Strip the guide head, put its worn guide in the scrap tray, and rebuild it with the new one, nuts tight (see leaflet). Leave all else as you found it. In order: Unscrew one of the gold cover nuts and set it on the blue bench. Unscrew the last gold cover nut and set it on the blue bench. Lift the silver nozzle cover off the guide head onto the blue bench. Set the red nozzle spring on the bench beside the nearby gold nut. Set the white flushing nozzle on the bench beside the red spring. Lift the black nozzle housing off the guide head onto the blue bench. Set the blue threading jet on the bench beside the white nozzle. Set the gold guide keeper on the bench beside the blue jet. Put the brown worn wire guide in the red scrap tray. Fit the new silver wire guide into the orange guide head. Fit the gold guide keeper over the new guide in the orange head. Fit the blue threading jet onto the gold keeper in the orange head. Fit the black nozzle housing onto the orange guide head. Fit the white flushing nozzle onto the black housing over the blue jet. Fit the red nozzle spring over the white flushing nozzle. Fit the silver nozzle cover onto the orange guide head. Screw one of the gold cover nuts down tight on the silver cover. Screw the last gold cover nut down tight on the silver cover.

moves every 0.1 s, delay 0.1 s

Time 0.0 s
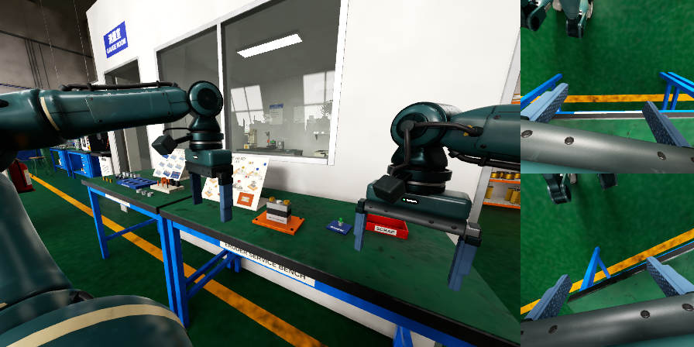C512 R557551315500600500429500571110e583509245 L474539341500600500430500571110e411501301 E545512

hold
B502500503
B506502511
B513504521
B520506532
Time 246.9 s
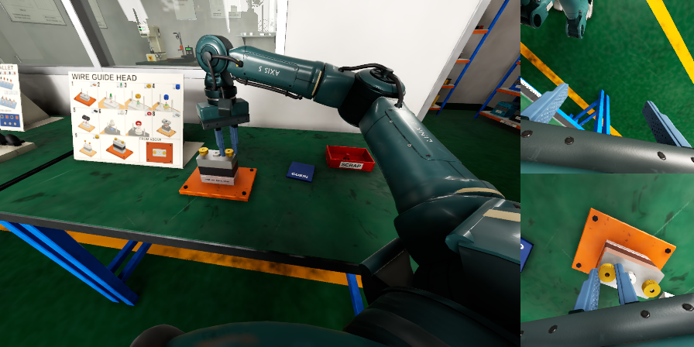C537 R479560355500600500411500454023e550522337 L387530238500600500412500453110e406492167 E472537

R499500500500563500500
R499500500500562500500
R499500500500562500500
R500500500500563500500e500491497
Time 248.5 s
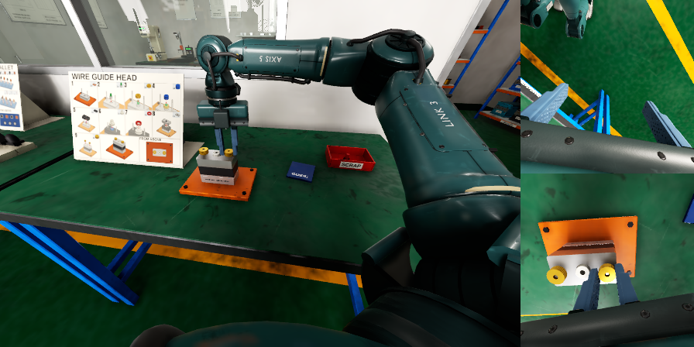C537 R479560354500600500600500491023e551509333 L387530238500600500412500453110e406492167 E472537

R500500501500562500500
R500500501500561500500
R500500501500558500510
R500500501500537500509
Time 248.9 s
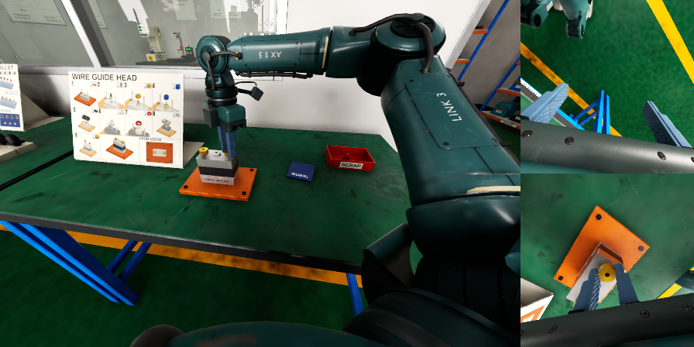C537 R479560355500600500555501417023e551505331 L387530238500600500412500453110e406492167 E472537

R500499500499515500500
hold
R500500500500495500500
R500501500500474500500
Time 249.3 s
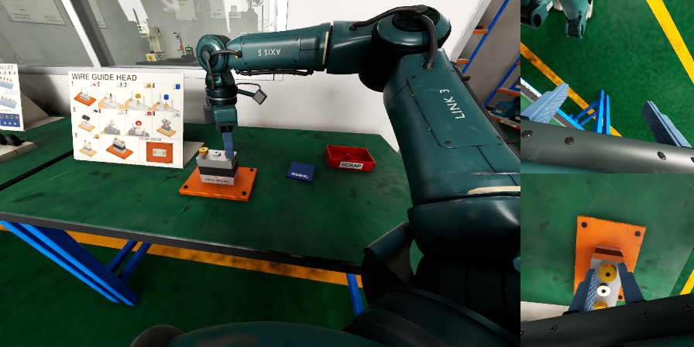C537 R479560355500600500524500403032e551504330 L387530238500600500412500453110e406492167 E472537

R500500500500452500500e501505503
R500500500500441500500
R500500500501438500500
R500500500500438500500
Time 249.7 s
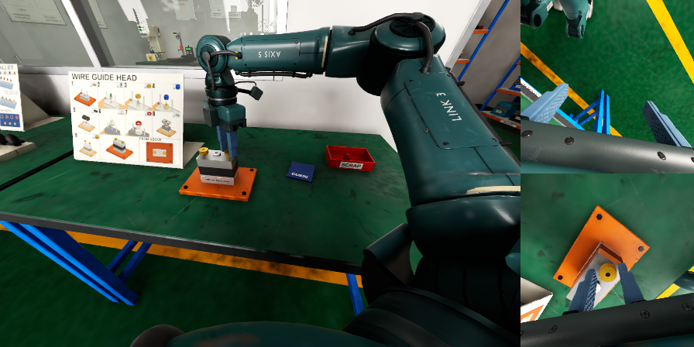C537 R479560355500600500573500432032e551506331 L387531238500600500412500453110e406492167 E472537

R500500500500438500500
R500500500500438500500
R500500500500438500500e501507503
R500500500500438501500
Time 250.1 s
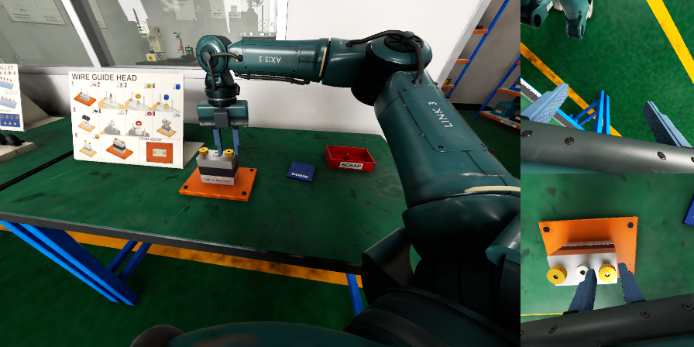C537 R479560355500600500599500515032e551511333 L387531238500600500412500453110e406492167 E472537

R500500499500439501500
R500501499500438500500
R500500500500438500500e499506502
R500500500500438500500
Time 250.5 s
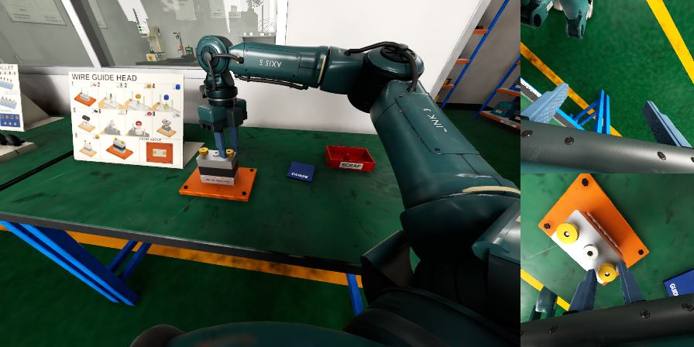C537 R479560354500600500550500586032e551515335 L387531238500600500412500453110e406492167 E472537

R500499500500438500500
R500500500500438500500
R500501500500439500500e500505502
R499500500500439501500
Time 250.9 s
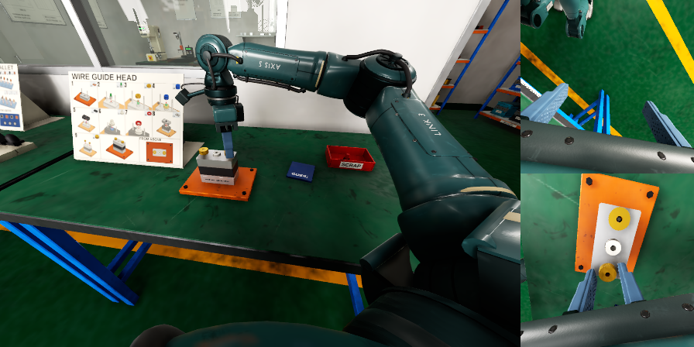C537 R479560355500600500464500593032e551517336 L387530238500600500412500453110e406492167 E472537

R500500500500438500500
R500500500500438500500
R500500500500438500500
R500500500500438500500e499504501
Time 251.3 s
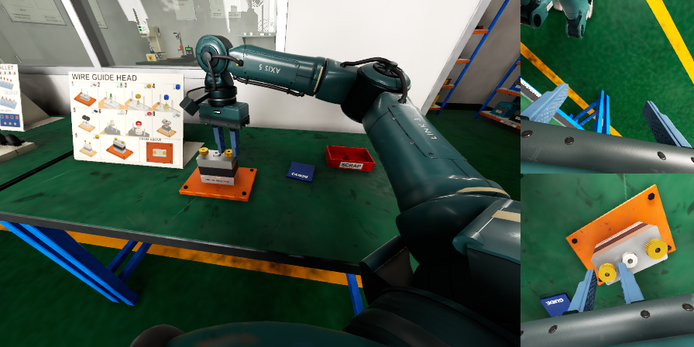C537 R479560355500600500405500531032e551520337 L387531238500600500412500453110e406492167 E472537

R500500500500438500500
R499500500500438500500
R499500500500442500468
R500500500500463500500
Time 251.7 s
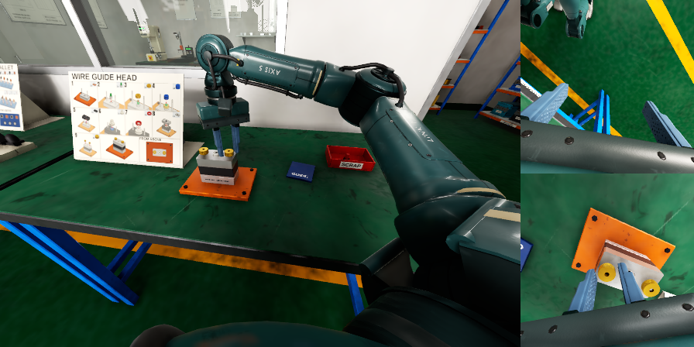C537 R479560355500600500417500445032e550522337 L387530238500600500412500453110e406492167 E472537

R500500500500485500500
R500500499
hold
hold
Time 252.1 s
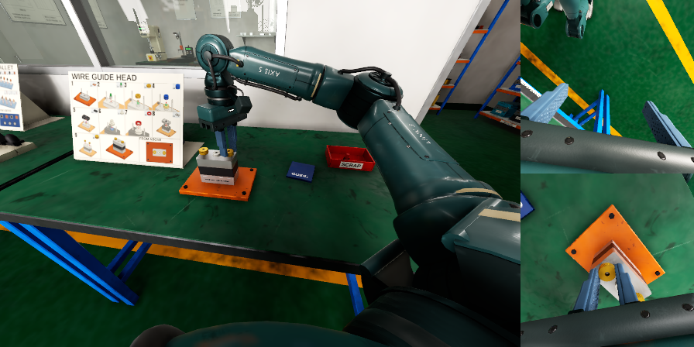C537 R479560355500600500440500420023e550523338 L387530238500600500412500453110e406492167 E472537

R500500499500522500500e500495499
R500500499500544500500
R500500499500553500500
R500500499499554500500
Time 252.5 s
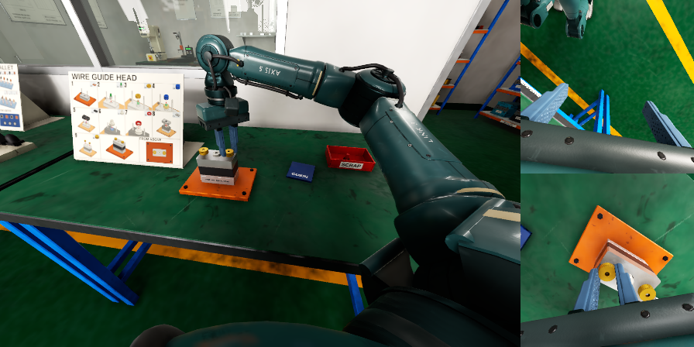C537 R479560355500600501414500450023e551522337 L387530238500600500412500453110e406492167 E472537

R500500499499555500500
R499500499500554500500e500493498
R499500499500554500500
R499500499500553500500
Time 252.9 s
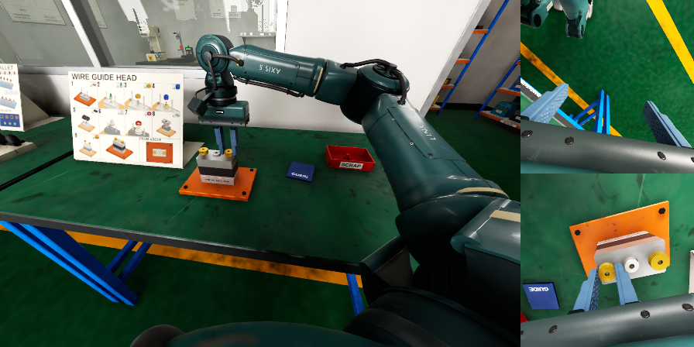C537 R479560355500600500403500525023e551520337 L387530238500600500412500453110e406492167 E472537

R499500499499553500500
R499500499499554500500
R499500499500554500500e500491497
R499500499500554500500
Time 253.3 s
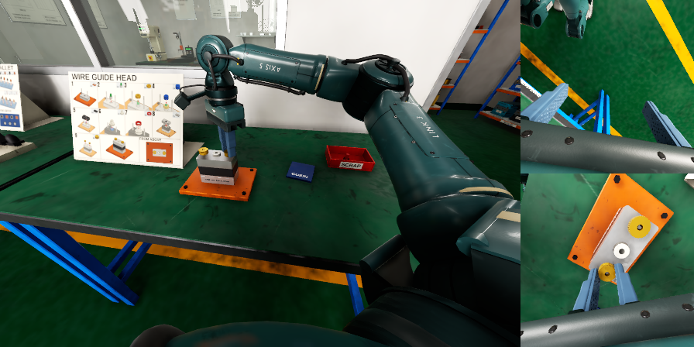C537 R479560355500600500441500581023e551519336 L387530238500600500412500453110e406492167 E472537

R499500500500554500500
R499500500500553500500
R499500500500554500500
R499500500500554500500
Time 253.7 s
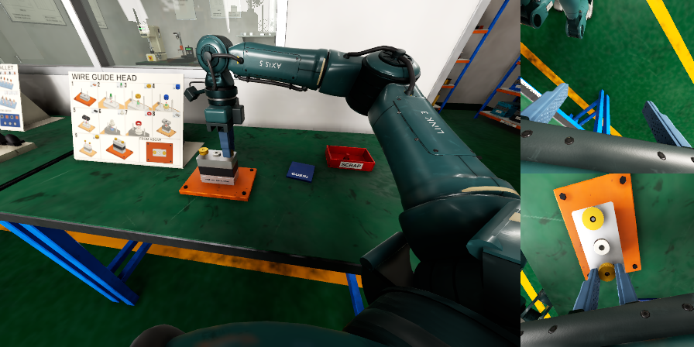C537 R480560355500600500524500597023e551516335 L387530238500600500412500453110e406492167 E472537

R499500500500553500500e500490496
R499500500500554500500
R499500501500554500500
R499500501500552500500
